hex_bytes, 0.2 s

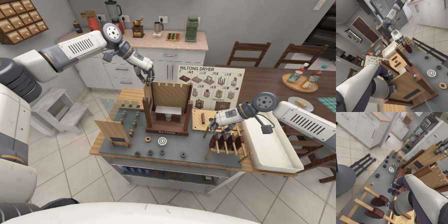R 237 507 308, 0 100 0, -99 0 11, 22, tips 15 28 124, 24 65 125, 6 65 125, -10 40 66, -22 39 60. L -100 365 494, 6 100 2, -99 6 10, 0, tips 15 -39 124, 24 -53 126, 6 -53 126, -9 -35 63, -21 -40 52. Base. Head 6 50. Camera 691, 0 76 65, 100 0 0

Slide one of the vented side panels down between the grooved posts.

800800800800800800C6A80080080080080080080080080080080080080080080081883A9AE8108017FEFFF800800800800800800800800800800800800800800800800800800800800
